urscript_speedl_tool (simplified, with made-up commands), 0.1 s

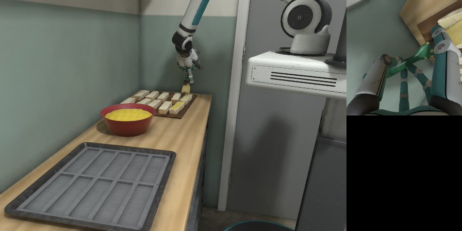R 91 215 1331, 20 60 77, -96 -1 26, 18, tips 0 -17 147, 89 -29 145, 10 13 147, -11 14 147, -96 -31 142. Base. Camera 1205, 1 34 94, 100 -2 0

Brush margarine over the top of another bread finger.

speedl(in_tool([0.094, 0.084, -0.192, -0.23, -0.10, -0.14]), a=5)
rq_move(250)
set_thumb([0.000, 0.000, 0.000])
set_index([0.000, 0.000, 0.000])
set_middle([0.000, 0.000, 0.000])
set_ring([0.000, 0.000, 0.000])
set_little([0.000, 0.000, 0.000])
set_base([0.000, 0.000, 0.00])
